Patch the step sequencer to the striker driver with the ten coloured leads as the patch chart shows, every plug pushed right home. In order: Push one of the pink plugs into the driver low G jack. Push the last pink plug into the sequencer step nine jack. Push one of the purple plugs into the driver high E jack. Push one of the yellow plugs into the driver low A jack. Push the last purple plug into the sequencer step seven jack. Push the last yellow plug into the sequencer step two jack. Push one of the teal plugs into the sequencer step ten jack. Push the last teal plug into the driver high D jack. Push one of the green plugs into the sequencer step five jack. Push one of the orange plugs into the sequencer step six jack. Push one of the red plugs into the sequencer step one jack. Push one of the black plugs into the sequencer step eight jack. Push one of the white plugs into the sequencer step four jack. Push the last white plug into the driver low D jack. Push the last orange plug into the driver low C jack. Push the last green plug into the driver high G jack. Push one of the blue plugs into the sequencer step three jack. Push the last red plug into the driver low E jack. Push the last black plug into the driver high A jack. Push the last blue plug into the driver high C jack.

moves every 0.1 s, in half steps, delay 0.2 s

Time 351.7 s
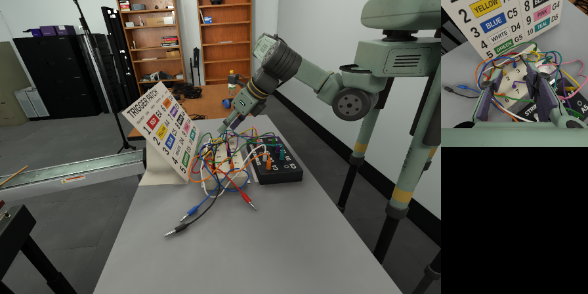C530 R502565401447577535556501583046e546518469

B468527500
B462533500
B458537500
B453541500
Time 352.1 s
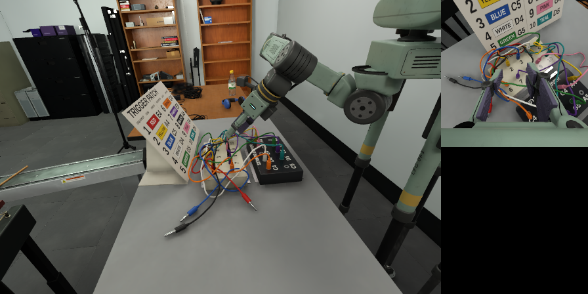C530 R511565389447577535556501583046e556518455

B451543500
B450543500
B453541500
B456538499
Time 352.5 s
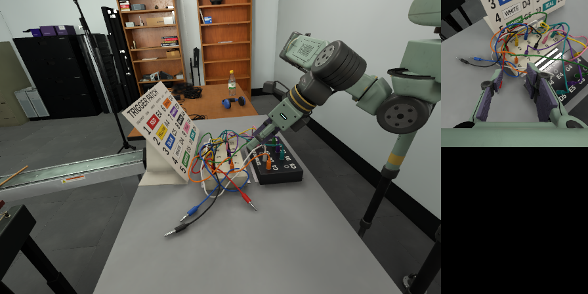C530 R526565368447577535556501583046e571518434

B460535499
B465531500
B473524500
B481517500
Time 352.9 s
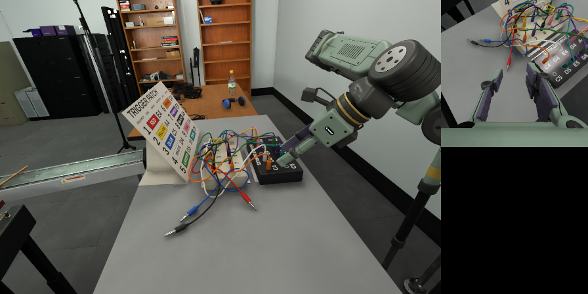C530 R538565352447577535556501583046e582518420

B489510500
hold
hold
hold
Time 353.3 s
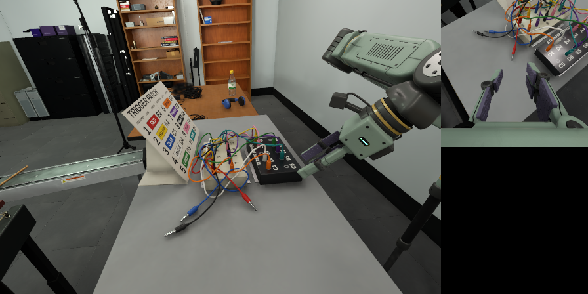C530 R545565342447577535556501583046e589518410

hold
hold
R496486502495502487472
R489474505489504474500
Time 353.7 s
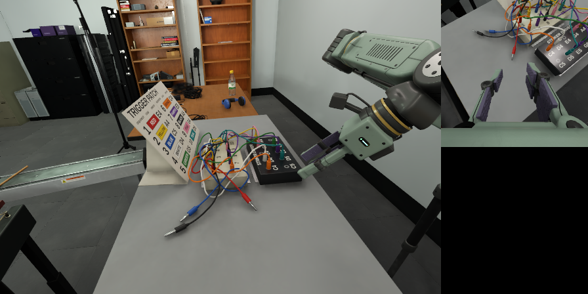C530 R545565342447577535556501583046e589518410

R471472514485508458500
R455484522481510447500
R433500531476512441500e486516493
R419516539477512443500e480514482
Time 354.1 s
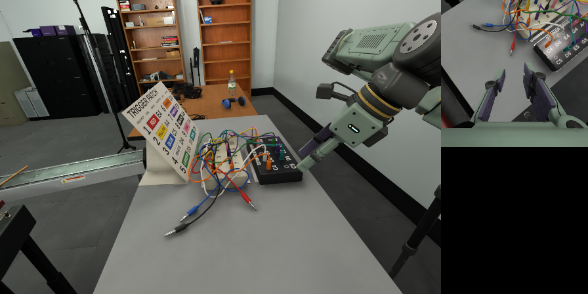C530 R542561343461587531558497581032e588520411

R410532545476514447500e471514471
R411548542478514451500e457532459
R416564543478516451500e453536448
R424576537478516455500e448542437
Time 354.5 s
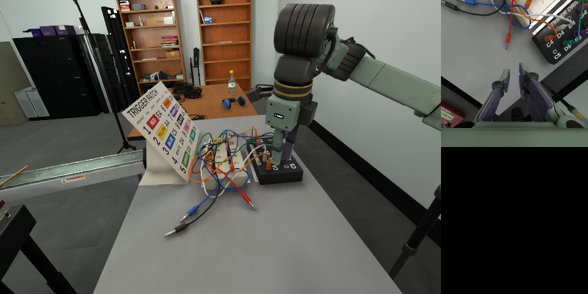C530 R527563351502599516562486578018e583524408

R443574530481516463500e456540438
R461574522484514466500e458542433
R472570516486512471500e463534429
R479570511489510479500e471536438
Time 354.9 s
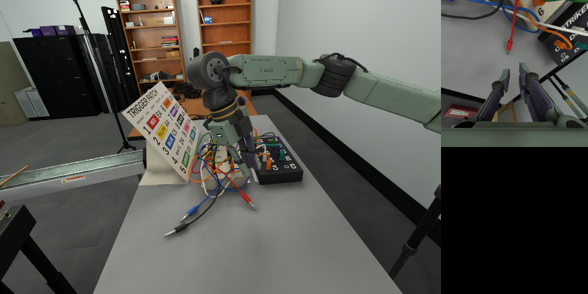C530 R512577359535593496565478573018e573532395

R485568506493508488500e480538461
R493556503498504494500
R496538502
R500520500
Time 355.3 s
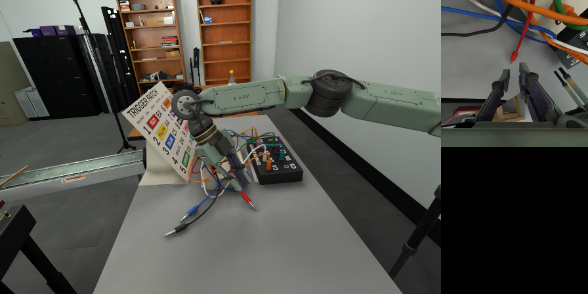C530 R507592362550585485566474571018e566540383

R501510502
hold
hold
hold
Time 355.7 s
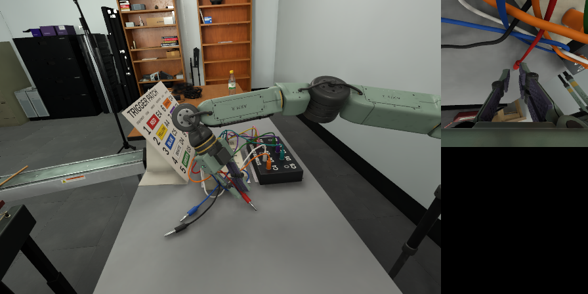C530 R507597362551585485566473570018e566543383

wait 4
R498500501
hold
hold
hold
R504502498507502508500
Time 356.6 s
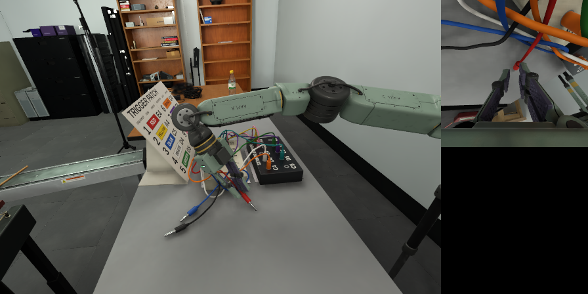C530 R507597362550585485566474570018e566543383

R507502497518506517500
R512500497522508523500
R512500497522508521500
R510504498522508521500
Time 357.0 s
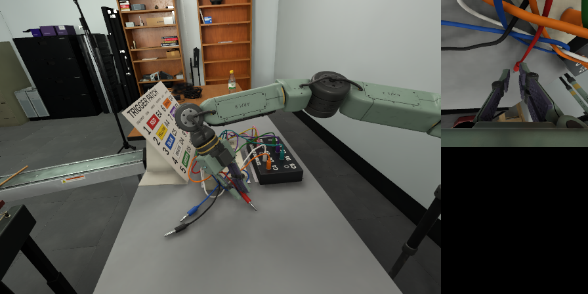C530 R508598362546588489569473567018e568539388

R509504496520508522500
R510502498520508522500
R510502498519508520500
R506510504513504512500e510492513
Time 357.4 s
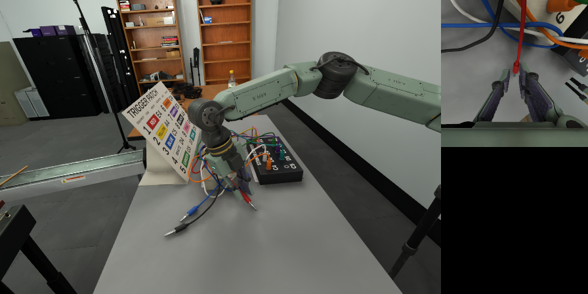C530 R510598361531595502576474559018e574529395

R501520508e502516514
R498522512
R497514510
R498508505
